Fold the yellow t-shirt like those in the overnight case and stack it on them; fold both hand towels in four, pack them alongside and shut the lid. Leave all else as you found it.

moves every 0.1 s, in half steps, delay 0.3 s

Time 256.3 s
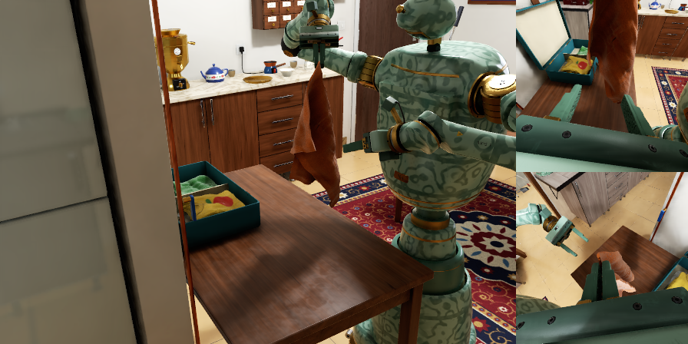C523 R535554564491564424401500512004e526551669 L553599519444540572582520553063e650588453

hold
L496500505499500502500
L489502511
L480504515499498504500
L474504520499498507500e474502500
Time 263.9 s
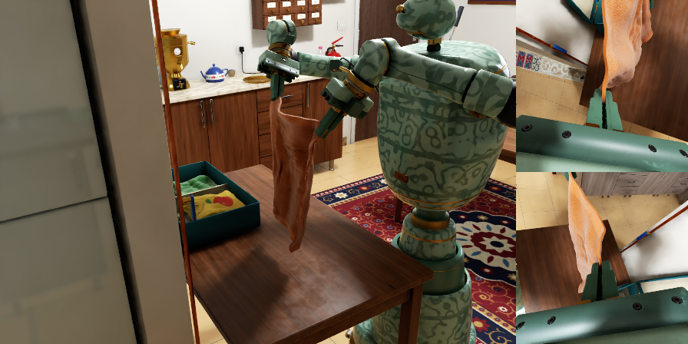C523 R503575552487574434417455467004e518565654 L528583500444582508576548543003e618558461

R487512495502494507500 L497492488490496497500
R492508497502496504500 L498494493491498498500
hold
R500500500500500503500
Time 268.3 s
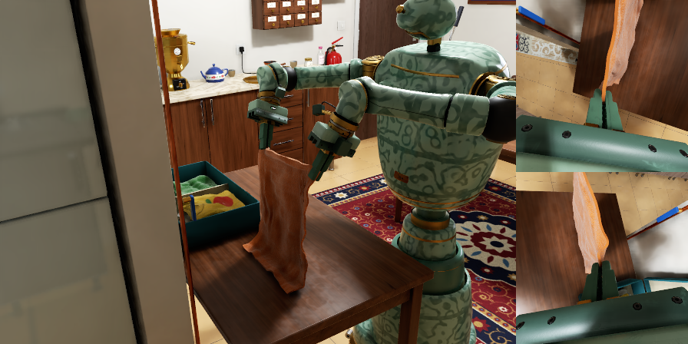C523 R497610551487582444419459458004e517579651 L526610496454589499580541543003e614567461

R547534524505500494500 L547534524503500492500
R546534526502500494500 L547534527502500494500
R547534527502498494500 L547534527502500494500
R547534527505498491500 L547534524505500491500
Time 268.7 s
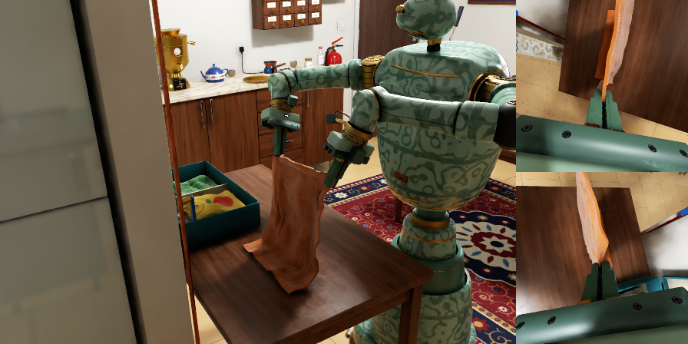C523 R507618556490584446418463457004e518582657 L537618501458591501582537543003e619570459

R546534526506500489500 L547534524506500489500
R547538524507500488500 L549536525507500488500
R549538525509500489500 L549536525507502488500
R547536527507500488500 L547536527507502488500
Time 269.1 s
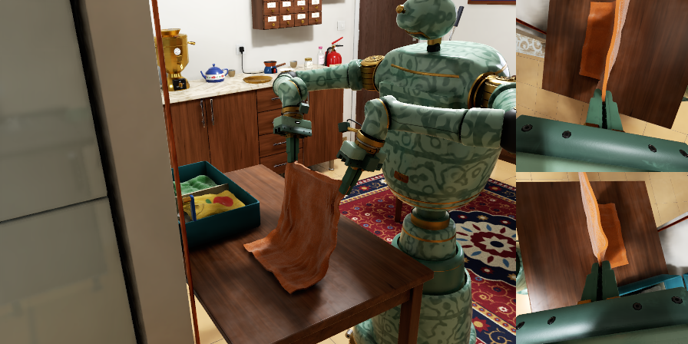C523 R518625561495585448416468456004e520585662 L547626506463593504584532545003e622572457

R547534527508500486500 L549534525505500487500
R547536527508498486500 L549536525505500487500
R546536526507498488500 L549536525507500488500e506508499
R547534524507500488500 L547534524507500488500
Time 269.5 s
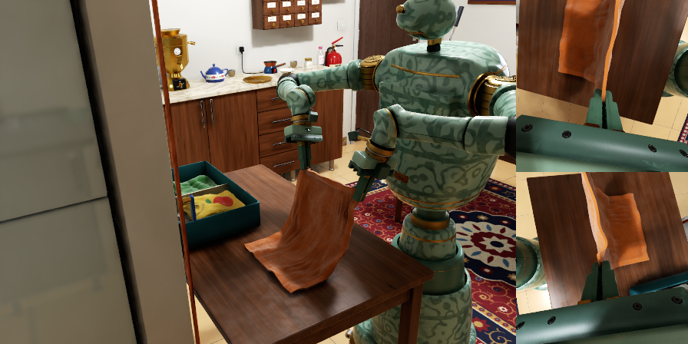C523 R528634567503588452414478455004e521588665 L557634512471595508586522545003e624575457

R549534525507500488500 L547534524507500488500
R541530522506500489500 L543530523507500488500
R534526519505500491500 L534524519505500491500
R526518515503500492500 L525518514503500492500
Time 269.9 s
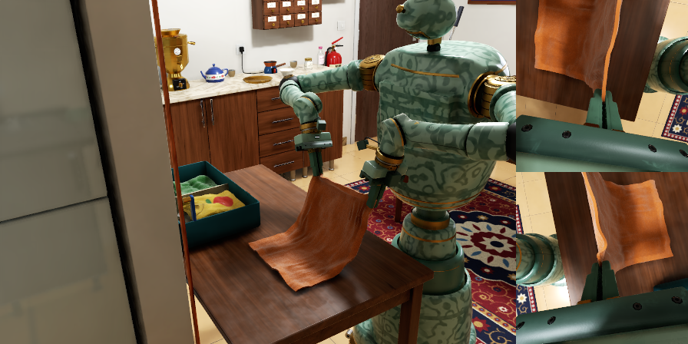C523 R538641572511589456412488454004e523591668 L567642517480597513588512546003e625578456

R517512511504500495500 L518512509502500494500
R509506505502500497500 L511506506
L503502502501500498500
hold
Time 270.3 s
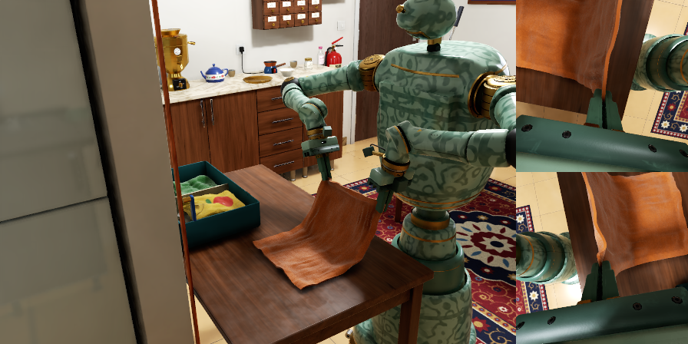C523 R544646575515590459412494453004e524593669 L573646520485598516588506547003e625580456

hold
hold
R494500498501500498500 L495500496
R488500493503500500500 L486500492
R479500488506500499500 L479500488500500497500
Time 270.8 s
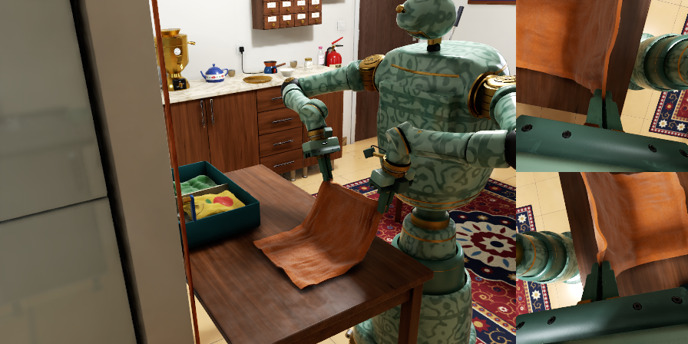C523 R544646575516590459412494453004e524593669 L573647521486598516588505547003e625581456

R471502485506500499500 L472500483501500496500
R463502479507500501500 L463502479501500496500
R459502475507500501500 L459502475500500497500
R454502474507500501500 L456502475500500497500
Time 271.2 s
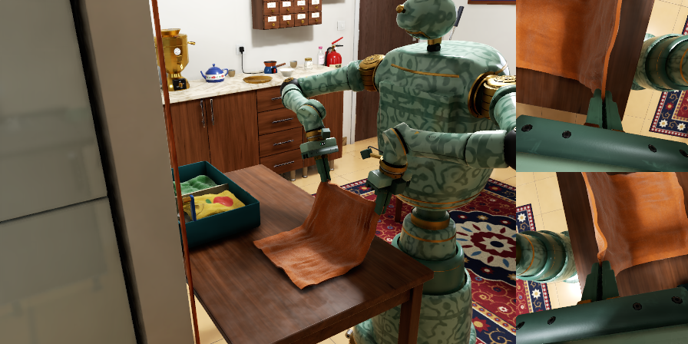C523 R541646573516591461412496453004e523593666 L570647519487598516588504547003e624580457

R454502474509500502500 L456502475498500496500
R456502475509500502500 L456504475498500496500
R456504475507502501500 L456506475500500497500
R456510475509502502500 L457512477500500497500
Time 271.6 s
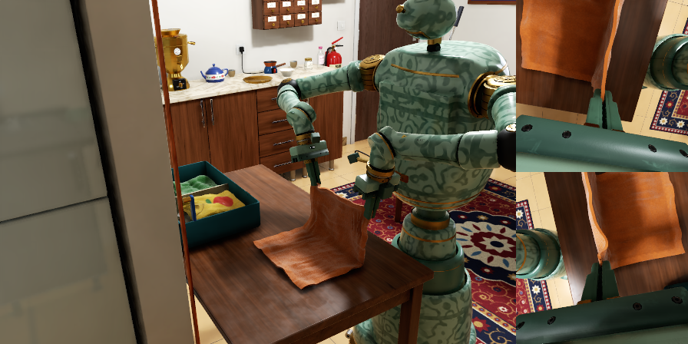C523 R531647568516593466412498453004e520592658 L561647513490598516588502547003e619580459

R457516477508500503500 L459516475
R459518475506500505500 L459518475497500500500
R459518475506500505500 L459518478497500500500
R459518475508500503500 L459518478
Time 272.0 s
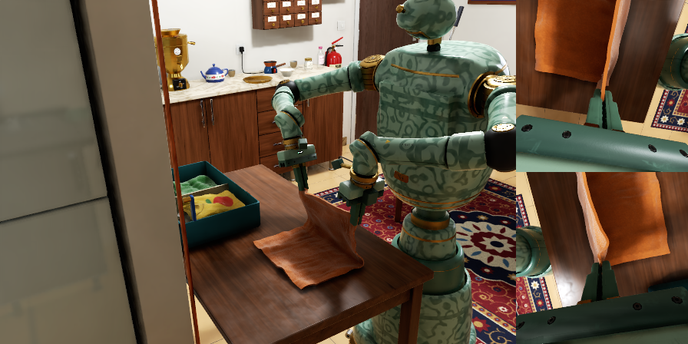C523 R521649563515595472412500453004e518592649 L551650508493599515589499546003e613582461

R457518477508500503500 L459518478498500499500
R460520476506500505500 L460522476496500499500
R462524478506500505500 L462526478
R465532480505500504500 L466530481
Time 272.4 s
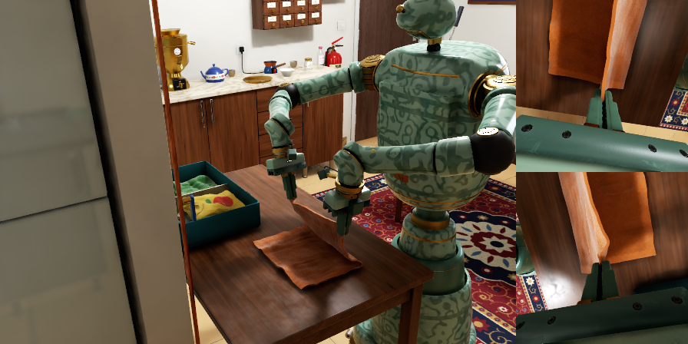C523 R512653557513597477412501453004e517593639 L541654503493599514589500546003e608585465

R466536481503500502500 L468534483
R468536483503500502500 L470536484498500499500
R470536484503500502500 L470536484
R469536481503502502500 L470538484
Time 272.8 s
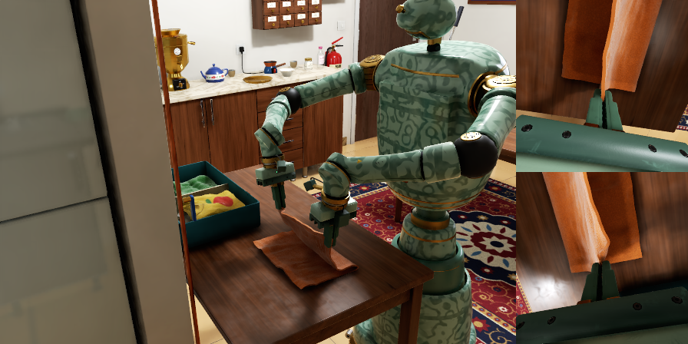C523 R503660553510598481412501453004e519596630 L533660498494599512589500546003e602589470

R471538482503502502500 L470538484
R474542485 L474540485
R477544487500500503500 L479542488
R485538490 L483538492
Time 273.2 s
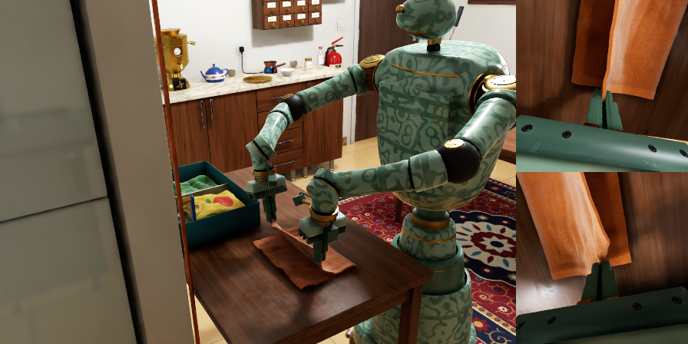C523 R496668549509598484412501453004e521600620 L526669494495599512589499546003e597595477

R488532493 L488534496
R491524495 L491524495
R495518496 L495516496
R498508499 L498506499
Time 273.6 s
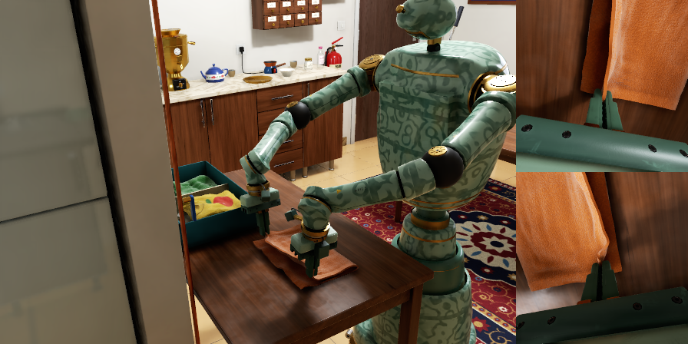C523 R491677546508598485412500453004e525604612 L521677492494599512589500546003e593601483

hold
hold
hold
hold
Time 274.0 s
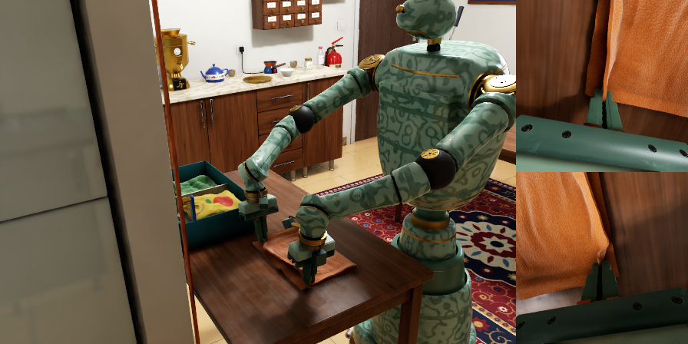C523 R490680546508598484412500453004e527605610 L520681491494599511589500546003e592602485

R496500499499500504516 L495500496496500505517
R490500497499500512528 L489500494493500509529
R487500495495500513500 L488500496493500512500
R486498492493500512500 L488498493495500513500
R483498492494500511500 L485500490494500511500
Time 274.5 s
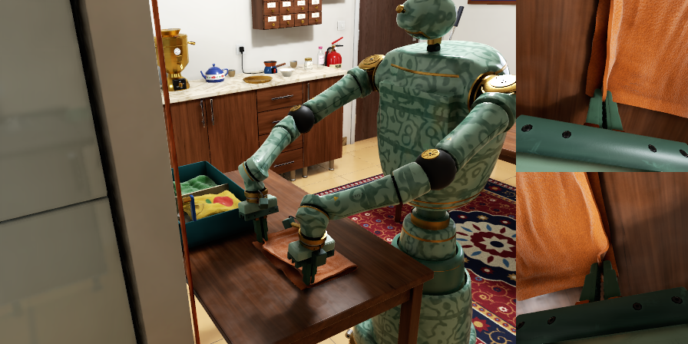C523 R489681545505599484412497453031e526605611 L519681490492599509589503546021e592602485

R480498490493500512500e498494499 L479500488494500511500e496494502
R477500487493500512500e497494498 L476500489493500512500e497494500
R477498487493500512500e500498497 L476498489493500512500
R479500488493500512500 L479498488495500513500
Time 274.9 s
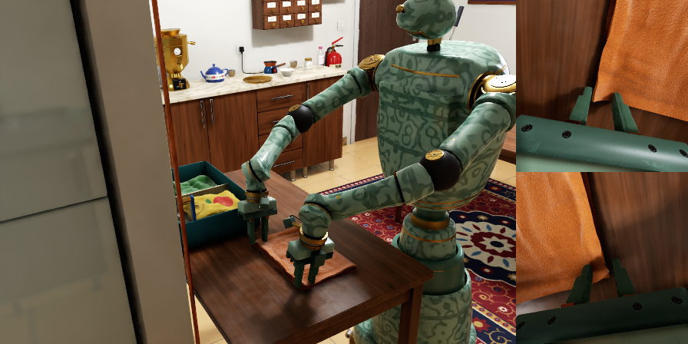C523 R486680544496598480412487454032e526605612 L516681489483598505588513546032e593601484

R480494490493500512504 L479494488495498513504
R489474494 L488474493
R498452499500500503504 L498450499498500503505
R503442502 L504440501
